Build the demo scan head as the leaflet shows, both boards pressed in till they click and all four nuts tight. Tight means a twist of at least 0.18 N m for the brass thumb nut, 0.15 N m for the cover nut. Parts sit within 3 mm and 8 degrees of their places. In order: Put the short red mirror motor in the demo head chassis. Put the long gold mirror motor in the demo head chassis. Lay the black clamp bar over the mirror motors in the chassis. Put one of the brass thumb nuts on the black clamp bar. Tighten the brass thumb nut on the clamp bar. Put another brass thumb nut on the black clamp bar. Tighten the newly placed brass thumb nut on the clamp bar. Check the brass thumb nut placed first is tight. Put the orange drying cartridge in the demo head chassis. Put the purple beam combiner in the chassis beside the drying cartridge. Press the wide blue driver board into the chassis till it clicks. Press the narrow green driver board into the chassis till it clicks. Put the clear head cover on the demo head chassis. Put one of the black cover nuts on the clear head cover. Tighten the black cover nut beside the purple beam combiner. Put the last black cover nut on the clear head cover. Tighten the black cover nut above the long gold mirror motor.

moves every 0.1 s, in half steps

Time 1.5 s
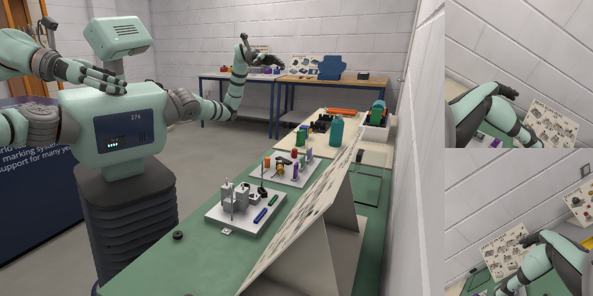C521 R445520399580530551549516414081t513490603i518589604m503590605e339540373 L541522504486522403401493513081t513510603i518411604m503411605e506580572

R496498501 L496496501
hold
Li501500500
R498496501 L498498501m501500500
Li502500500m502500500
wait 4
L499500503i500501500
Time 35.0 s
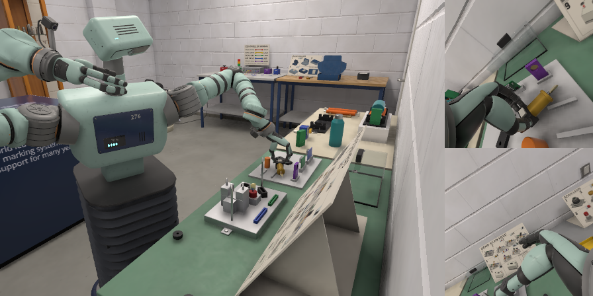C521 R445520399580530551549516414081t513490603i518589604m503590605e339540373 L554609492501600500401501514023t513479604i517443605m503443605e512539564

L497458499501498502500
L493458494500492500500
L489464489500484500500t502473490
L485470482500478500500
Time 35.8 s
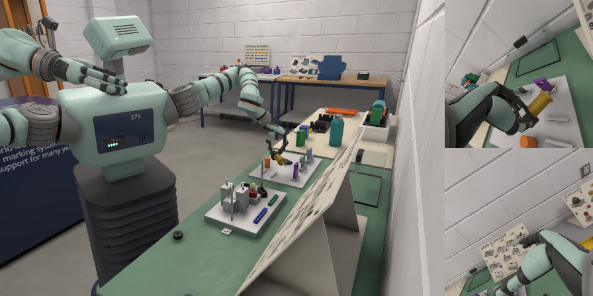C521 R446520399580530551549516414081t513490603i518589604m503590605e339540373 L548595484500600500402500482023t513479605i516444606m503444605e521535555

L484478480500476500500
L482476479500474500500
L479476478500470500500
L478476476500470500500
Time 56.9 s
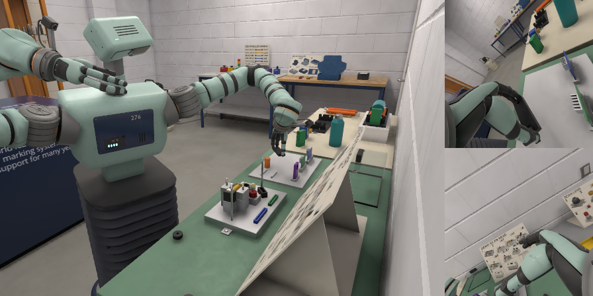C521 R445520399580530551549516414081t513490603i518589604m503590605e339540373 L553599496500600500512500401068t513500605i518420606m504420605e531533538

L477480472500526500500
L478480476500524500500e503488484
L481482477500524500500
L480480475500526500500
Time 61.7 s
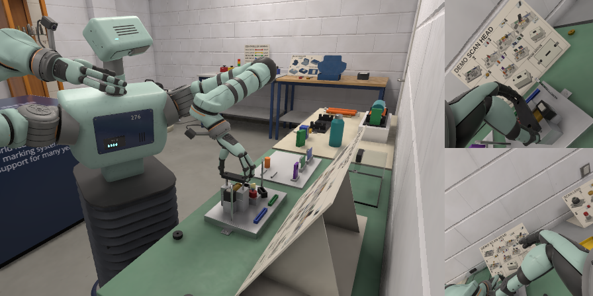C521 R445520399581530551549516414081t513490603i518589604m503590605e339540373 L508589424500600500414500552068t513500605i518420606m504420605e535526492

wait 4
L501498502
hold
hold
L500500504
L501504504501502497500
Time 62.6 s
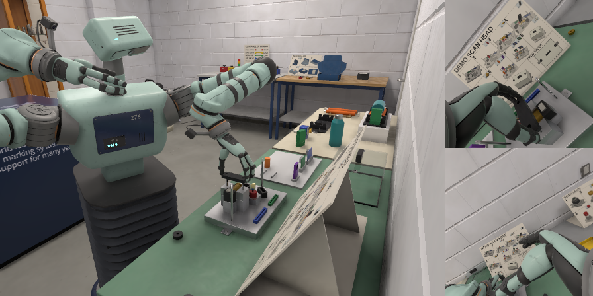C521 R445520399581530551549516414081t513490603i518589604m503590605e339540373 L508589424500600500414500552068t513500605i518420606m504420605e535526492

L501506502
L499504503
L498502501
L500500500
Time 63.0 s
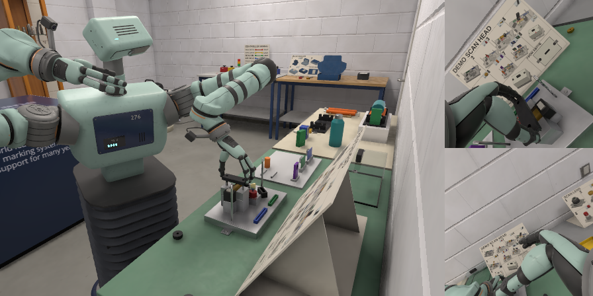C521 R445520399581530551549516414081t513490603i518589604m503590605e339540373 L508591424501600500415501552068t513500605i518420606m504420605e535526491

L501498502
L501498504
L500500504
hold
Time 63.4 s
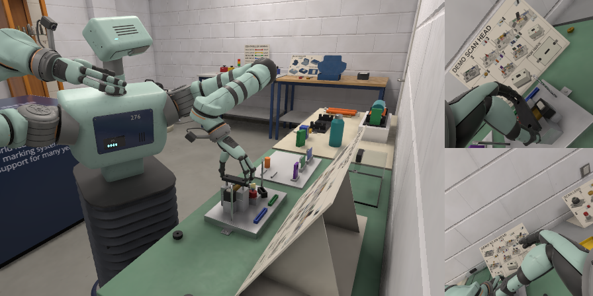C521 R445520399581530551549516414081t513490603i518589604m503590605e339540373 L508591424501600500415501552068t514500605i518421606m504420605e535527492

L497498503
L496498501
L498498501
L501500502
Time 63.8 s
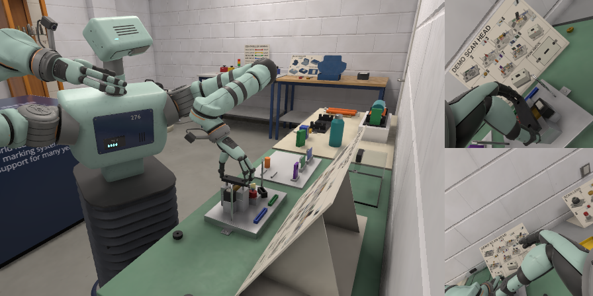C521 R445520399581530551549516414081t513490603i518589604m503590605e339540373 L508592424501600500415501552068t514500605i518421606m504420605e535527491

hold
L501500502
hold
Lt499488500
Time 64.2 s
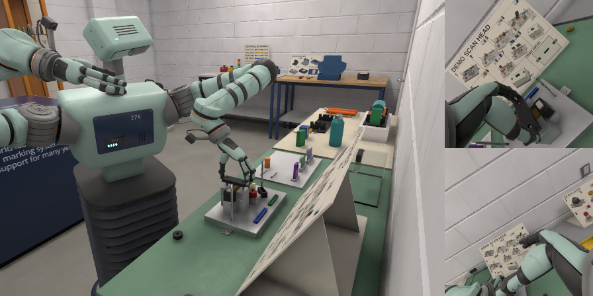C521 R445520399581530551549516414081t513490603i518589604m503590605e339540373 L508592424501600500415501552068t514500605i518421606m504420605e535527491

hold
hold
hold
L499504503
L499512503
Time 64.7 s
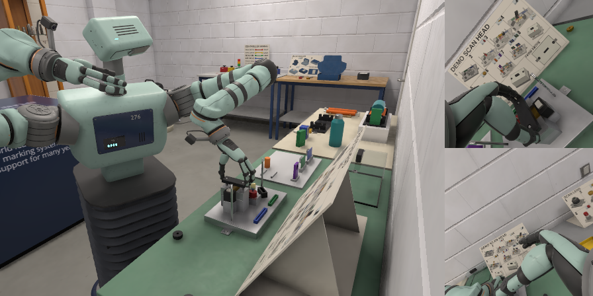C521 R445520399581530551549516414081t513490603i518589604m503590605e339540373 L508593424501600500415501552068t513500604i518421606m504420605e535527491

L499514503
L501514502
hold
hold
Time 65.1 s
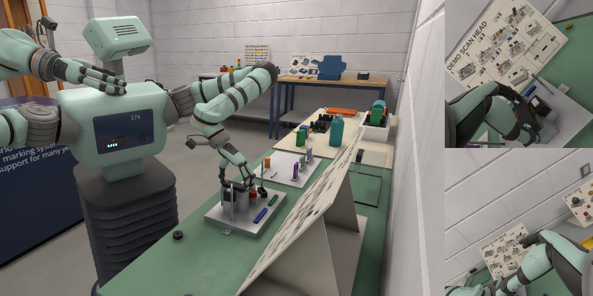C521 R445520399581530551549516414081t513490603i518589604m503590605e339540373 L508596424501600500415501552068t513500604i518421606m504420605e535529490

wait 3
L499498503t499490501i499506500m500504500
Lt500496500i500503500m500501500
Lt500501500i500499500m500499500
Lt500501500
Lt500502500i500498500m500498500
Lt500502500i500498500m500497500
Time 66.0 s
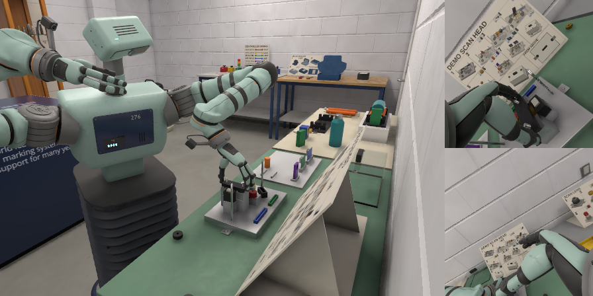C521 R445520399581530551549516414081t513490603i518589604m503590605e339540373 L508596424501600500415501552072t513503604i518418605m504418605e535529490

Lt500504500i500496500m500495500
Lt500506499i500494499m500495500
Lt500505500i500496500m500496500
hold
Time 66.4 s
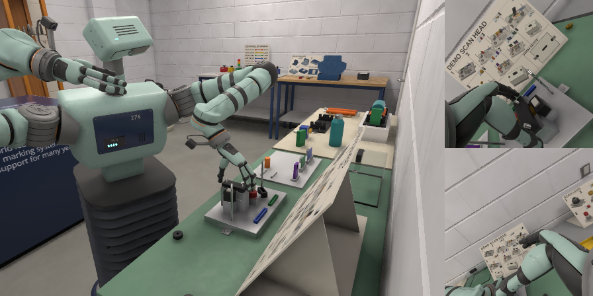C521 R445520399581530551549516414081t513490603i518589604m503590605e339540373 L508596424501600500415501552081t513509603i518412605m504413605e535529490

hold
hold
Lt500499500
hold
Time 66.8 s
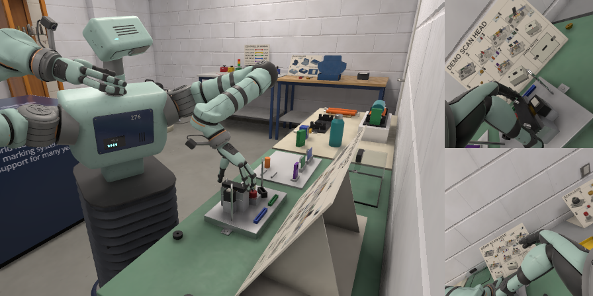C521 R445520399581530551549516414081t513490603i518589604m503590605e339540373 L508596424501600500415501552081t513509604i518415605m504412605e535529490

hold
hold
hold
hold
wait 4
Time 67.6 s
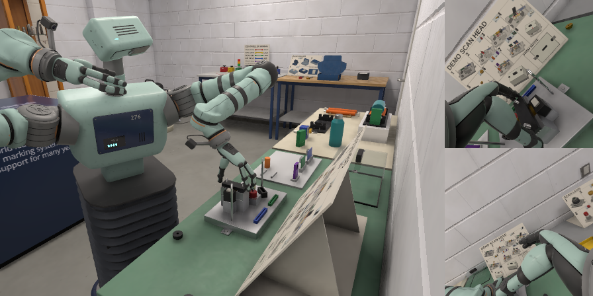C521 R445520399581530551549516414081t513490603i518589604m503590605e339540373 L508596424501600500415501552081t513509604i518414605m504412605e535529490

hold
hold
hold
L499480503
L499460503
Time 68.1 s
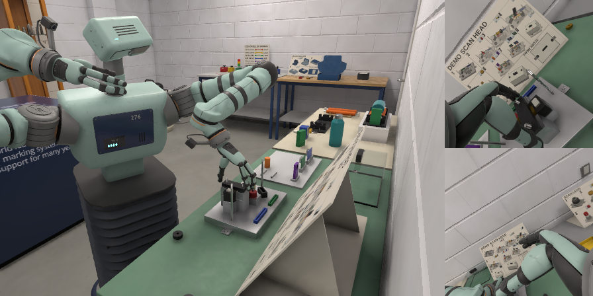C521 R445520399580530551549516414081t513490603i518589604m503590605e339540373 L508594424501600500415501552081t513509604i518414605m504412605e535528490

L502448506498498501500
L505446509496498501500
L511462513494498502500
L518480519494498502500
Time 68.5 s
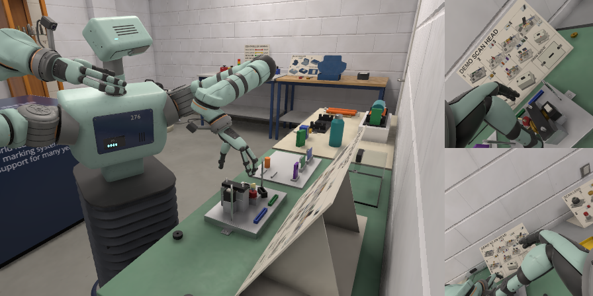C521 R445520399581530551549516414081t513490603i518589604m503590605e339540373 L510585426500600498414501551081t513509604i518414605m504412605e535524497

L528486528491498503500
L534486534487496505500
L532488533488496507500
L525490527489498506500
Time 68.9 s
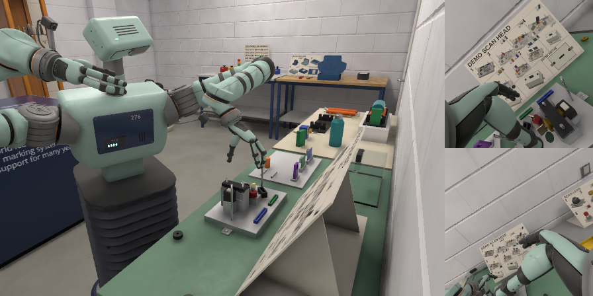C521 R445520399580530551549516414081t513490603i518589604m503590605e339540373 L516582432496599489413502549081t513509604i518414605m504412605e536526511

L522490526491498503500
L525490527491496503500
L528488530489496504500
L531488531489496504500
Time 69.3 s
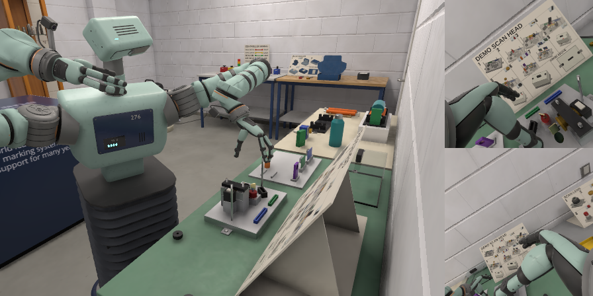C521 R445520399580530551549516414081t513490603i518589604m503590605e339540373 L522581437493598481412503547081t513509604i518414605m504412605e535528525

L528490528489496506500
L522490526491496505500
L525490527491496503500
L528488530489496504500
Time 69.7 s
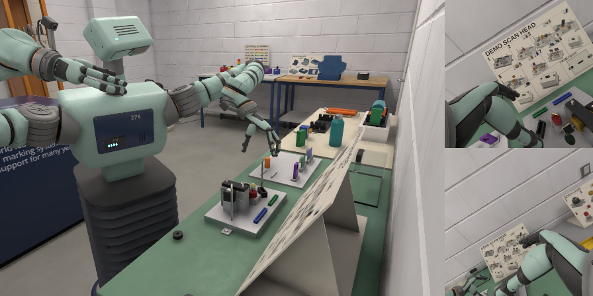C521 R445520399580530551549516414081t513490603i518589604m503590605e339540373 L528579443490596473410503544081t513509604i518414605m504412605e531530538

L528488530489496504500
L526490529489498504500
L525490527489498504500
L524490525491496505500
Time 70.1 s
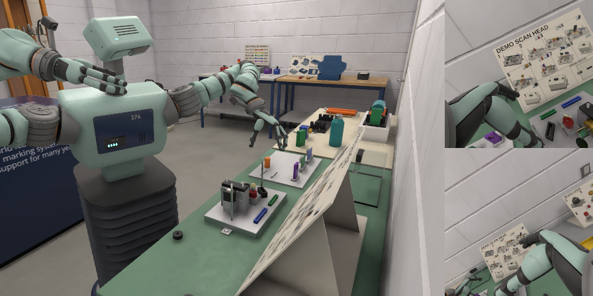C521 R445520399580530551549516414081t513490603i518589604m503590605e339540373 L534577449488593465409504542081t513509604i518414605m504412605e524532549

L528488528489496506500
L529488532489496504500
L526490529489496504500e476514532
L522490526491498503500
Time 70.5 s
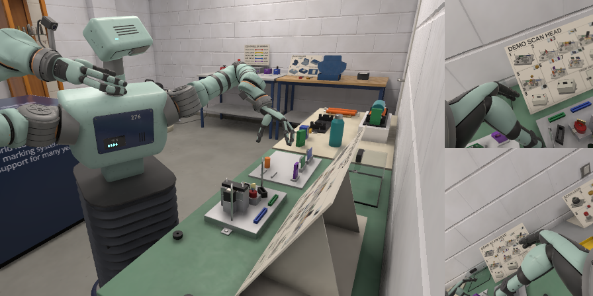C521 R445520399580530551549516414081t513490603i518589604m503590605e339540373 L540575455485589457408503539081t513509604i518414605m504412605e518534558

L524490525491498503500
L528490528489496506500
L528488530489496506500
L528488530489496504500
